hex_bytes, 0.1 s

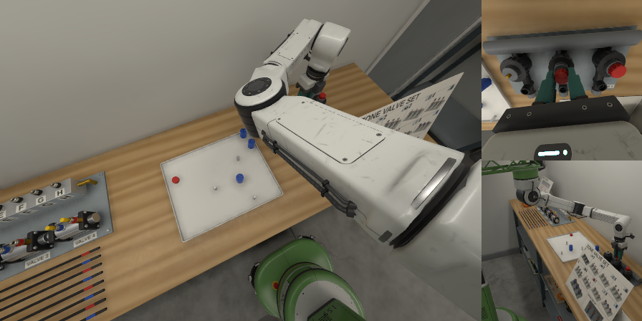R 252 517 474, 0 100 0, 85 0 52, 27. Base. Head -28 68. Camera 629, 0 93 37, 100 0 0

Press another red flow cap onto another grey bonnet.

7FB808821800800800FE1800800800800800
